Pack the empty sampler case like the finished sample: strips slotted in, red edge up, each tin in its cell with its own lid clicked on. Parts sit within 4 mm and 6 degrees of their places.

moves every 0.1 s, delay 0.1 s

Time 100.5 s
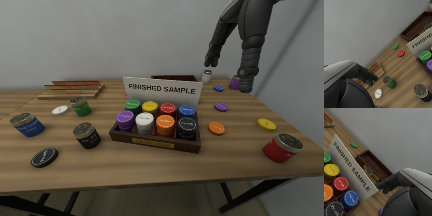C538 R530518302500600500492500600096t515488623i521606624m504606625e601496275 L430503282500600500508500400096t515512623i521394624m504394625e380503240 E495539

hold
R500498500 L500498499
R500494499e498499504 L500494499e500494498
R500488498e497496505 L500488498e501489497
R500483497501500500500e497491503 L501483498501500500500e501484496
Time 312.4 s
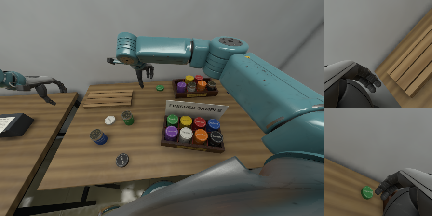C551 R481586364500600500534500594067t515506624i522589625m504588625e544539327 L376593343500600500497500400064t515493625i522413625m504414625e379541248 E480551

hold
hold
hold
R495504493500496500500
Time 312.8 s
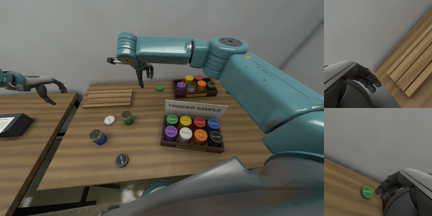C551 R481586364500600500534500594067t515506624i522589625m504588625e544539327 L376593343500600500497500400064t515493625i522413625m504414625e379541248 E480551

R489508485500491500500
R482512476500486500500
R478515471500483500500
R476517467500481500500
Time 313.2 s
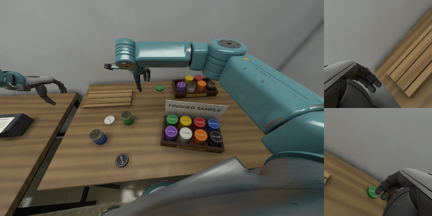C551 R477589358500600500523500597067t515506624i522589625m504588625e544540327 L376593343500600500497500400064t515493625i522413625m504414625e379541248 E480551

R475517467500480500500
R475517466499480500500e492506498
R476517467499480500500e490505497
R476516467500481500500e491506497
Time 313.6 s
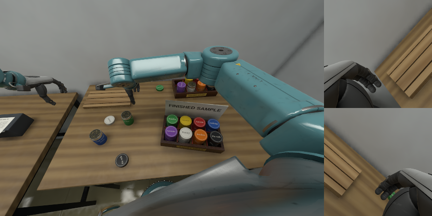C551 R466596345500600500495500600067t515506624i522589625m504588625e541544326 L376593343500600500497500400064t515493625i522413625m504414625e379541248 E480551

R477516469500482501500
R481513475500485501500
R488509483500489500500
R494504491
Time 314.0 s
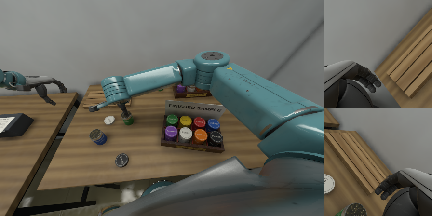C551 R457602332500600500470500595067t515506624i522589625m504588625e536547325 L376593343500600500497500400064t515493625i522413625m504414625e379541248 E480551

hold
R500500500499500500500
R500500501
hold
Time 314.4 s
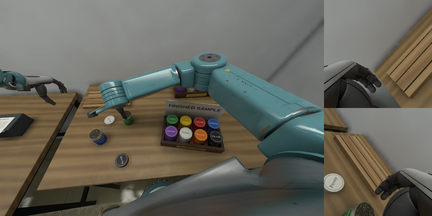C551 R456603330500600500465500594067t515506624i522589625m504588625e535548325 L376593343500600500497500400064t515493625i522413625m504414625e379541248 E480551

hold
R500503500
R500507500
R500509499
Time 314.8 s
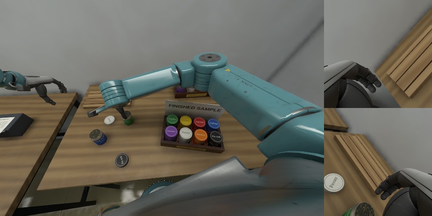C551 R455604330500600500465500594067t515506624i522589625m504588625e535549324 L376593343500600500497500400064t515493625i522413625m504414625e379541248 E480551

R500508499
R500507500
R500508500
R500508500
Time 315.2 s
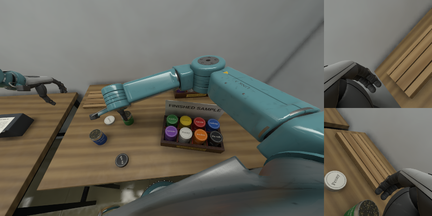C551 R455607330500600500465500594067t515506624i522589625m504588625e535550324 L376593343500600500497500400064t515493625i522413625m504414625e379541248 E480551

R500508500
R500508500
R500508500t500504500i500495500m500497500
R500508500t500510500i500490500m500492500
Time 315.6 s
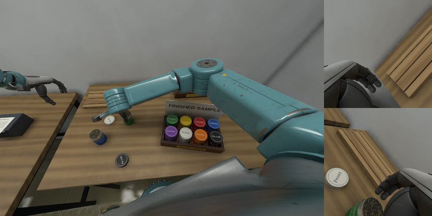C551 R455611330500600500465500594067t515506624i522588625m504588625e535552324 L376593343500600500497500400064t515493625i522413625m504414625e379541248 E480551

R500507500t500502500i500496500m500495500
R500505500t500506500i499496500m500499500
Rt500501500i500498500m500498500
Rt500504500i500495500m500495500
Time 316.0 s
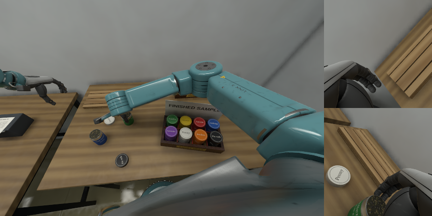C551 R455613330500600500465500594054t515513624i521581625m504583625e535554323 L376593343500600500497500400064t515493625i522413625m504414625e379541248 E480551

Rt500504500i500495500
Rm500495500
R500499500t500506500i500497500m500499500
R501494500t501512498i500493499m500498499e500493501
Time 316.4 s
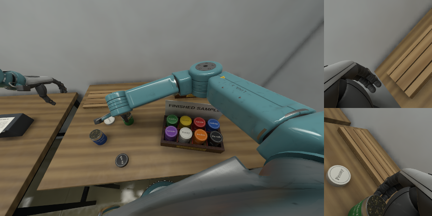C551 R455613330500600500465500594048t515515624i521578625m504578625e535554323 L376593343500600500497500400064t515493625i522413625m504414625e379541248 E480551

R501488500t501517498i500490499m500497499
R500485500m500496499
R500485500t501515498i499488499m500494499
R500486500t501513498i499490499
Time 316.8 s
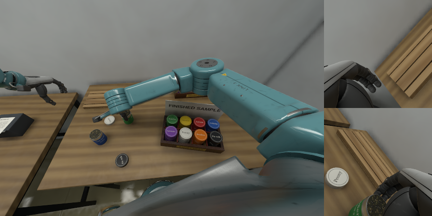C551 R456610330500600500465500594045t515517624i522578625m504578625e535551324 L376594344500600500497500400064t515493625i522413625m504414625e379541248 E480551

R500488500t501511498i499491498m500495499
R500492500t501509499i500493499m501497500
Rt501507499i500494499m501498500
Ri500495500
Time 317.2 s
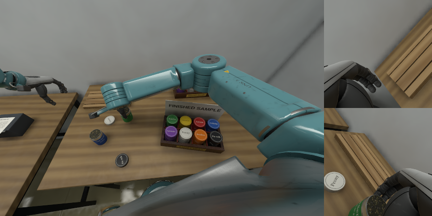C551 R456605330500600500465500594045t515516624i521577625m504577625e536549324 L376594344500600500497500400064t515493625i522413625m504414625e379541248 E480551

Rt500507499
hold
hold
hold
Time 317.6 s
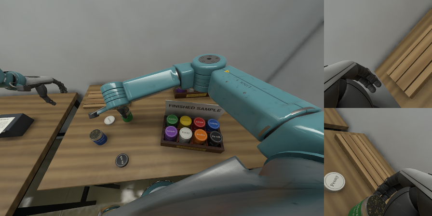C551 R456605330500600500465500594046t515516624i522577626m504578625e536549324 L376594344500600500497500400064t515493625i522413625m504414625e379541248 E480551

R499500500t501507499
hold
Ri499495499
hold
hold
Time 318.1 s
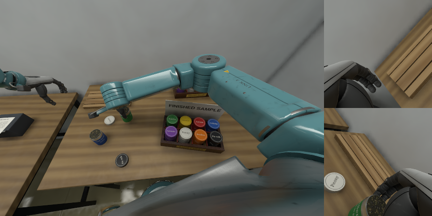C551 R455605330500600500465500594046t515516624i521577626m504578625e535549324 L376594344500600500497500400064t515493625i522413625m504414625e379541248 E480551

R502489501t501509499i500494499
R505477504
R515470514500498500500t501510499m500497499e520481508
R525471524500495500500e534480510
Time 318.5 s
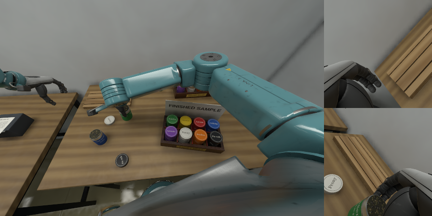C551 R456600330500600500465500594046t515516624i522577625m504578625e537547325 L376594344500600500497500400064t515493625i522413625m504414625e379541248 E480551

R534478532500493501500e545486509
R538486536500492500500e550492506
R540493537500491500500e550496502
R540495538500491500500e549498499
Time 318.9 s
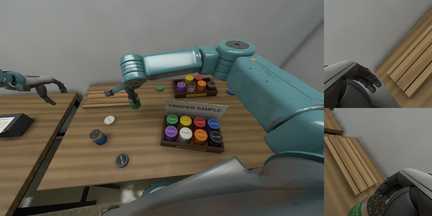C551 R469591342500600500457500590046t515516624i522577625m504577625e553540329 L376593343500600500497500400064t515493625i522413625m504414625e379541248 E480551

R541496538499492500500e546498496
R541496538499493500500e542498494
R540496538500492501500e537498493
R540496538500492501500
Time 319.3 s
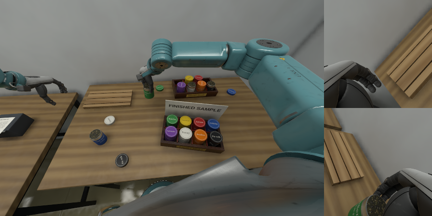C551 R486589358499600499446500584046t515516624i522577625m504577625e572540327 L376594344500600500497500400064t515493625i522413625m504414625e379541248 E480551

R540496539500492500500
R540495538500492500500
R540496538501492500500
R540496538501492500500
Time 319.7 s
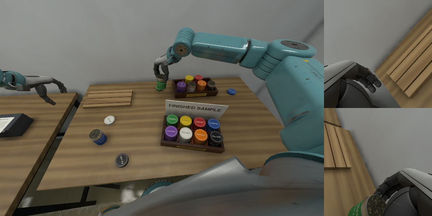C551 R502587374499600499437500577046t515516624i522577625m504577625e584539324 L376593343500600500497500400064t515493625i522413625m504414625e379541248 E480551

R540496538500492500500
R540496538500492500500e501500499
R539499537501492500500e495501502
R535503533501492500500e489503505
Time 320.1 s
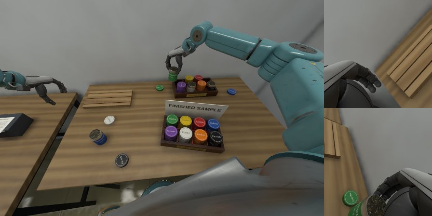C551 R519586390498600498428500570046t515516624i522577625m504577625e587540323 L376593343500600500497500400064t515493625i522413625m504414625e379541248 E480551

R524512522
R512516512
R504512504501499499500
R501505501
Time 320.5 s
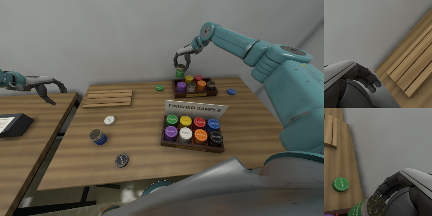C551 R530590400498600499423499564046t515516624i522577625m504577625e584543324 L376593343500600500497500400064t515493625i522413625m504414625e379541248 E480551

hold
R500500500
hold
R501502500
R501507500
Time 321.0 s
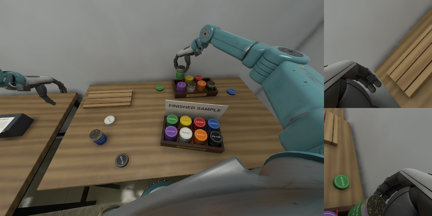C551 R530591400499600499423499564046t515516624i522577625m504577625e584544324 L376593343500600500497500400064t515493625i522413625m504414625e379541248 E480551

R500512500
R500517500
R500521500
R500524500
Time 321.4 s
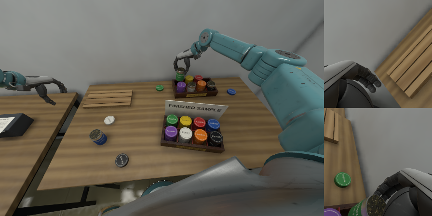C551 R530597401499600499423499564046t515516624i522577625m504577625e583547324 L376593343500600500497500400064t515493625i522413625m504414625e379541248 E480551

R499525500
R500525500
R500521500
R500515500
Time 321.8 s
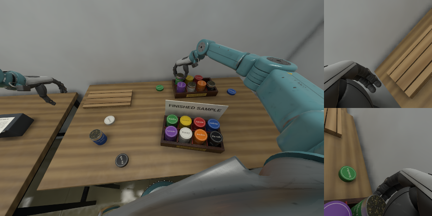C551 R530606401499600499423499564046t515516624i522577625m504577625e582551324 L376593343500600500497500400064t515493625i522413625m504414625e379541248 E480551

R500510500t500504500i500497500m500499500
R500507500t499500500i500499500m500499500
R500505500t500499500i500501500m500501500
Rt500499500i500502500m500502500
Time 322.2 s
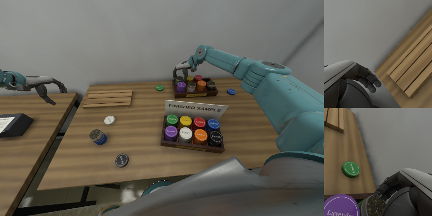C551 R530611401499600499423499564047t515515625i522577625m504578625e581553324 L376593343500600500497500400064t515493625i522413625m504414625e379541248 E480551

Rt500498500i500503500m500503500
Rt500497500i500503500m500503500
Rt500494500i500506500m500505500
Rt500496500
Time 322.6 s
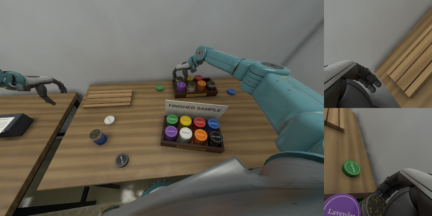C551 R530612401499600499423499564053t515512624i522581625m504581625e581553324 L376593343500600500497500400064t515493625i522413625m504414625e379541248 E480551

Rt500497500i499503500m500503500
R500498500
R500491500
R498482500t500498500i500502500m500503500
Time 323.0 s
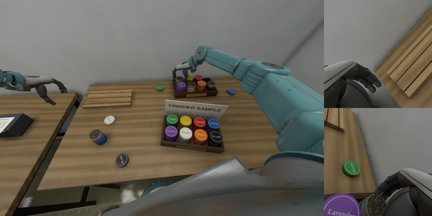C551 R530611401499600499423499564061t515509625i521585625m504584625e581553324 L376593343500600500497500400064t515493625i522413625m504414625e379541248 E480551

R488475499t500496500i500504500m500504500e499485503
R476475498
R464489497m500502500
R457504496500500499500
